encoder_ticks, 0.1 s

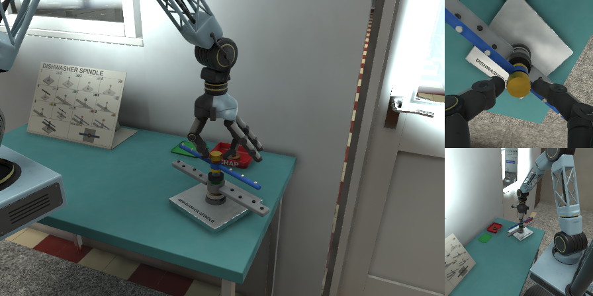R joints 33 25 10 119 -7 37 43, 567 -231 179, 0 0 -100, 49 -87 0, 36, tips 0 -31 175, 30 119 162, 0 29 178, -30 118 163. Torso joints 520. Camera -197 -794 669, 73 52 -45, 58 -81 1
2422,2328,2163,3397,1966,2473,2537,36,0,-31,175,30,119,162,0,29,178,-30,118,163,520

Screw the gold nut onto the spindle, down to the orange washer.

2485,2334,2234,3398,1926,2476,2280,37,0,-32,176,30,123,158,0,29,178,-30,124,158,520
